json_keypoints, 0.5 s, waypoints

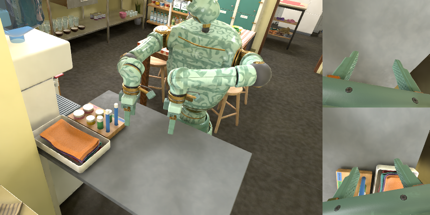R 633 -72 205, 6 3 -100, 93 35 7, 70. L 573 93 207, 7 3 -100, 93 36 8, 70. Base. Camera 1263 366 816, -73 -35 -58, -50 86 11
{"right": {"points": [626.0, -76.3, 324.7, 591.3, -88.1, 201.8, 675.6, -56.4, 208.1]}, "left": {"points": [564.9, 90.2, 326.2, 615.4, 109.6, 210.0, 531.4, 77.3, 203.1]}, "base": [0.0, 0.0, 0.000]}

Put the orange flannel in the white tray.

{"done": true}
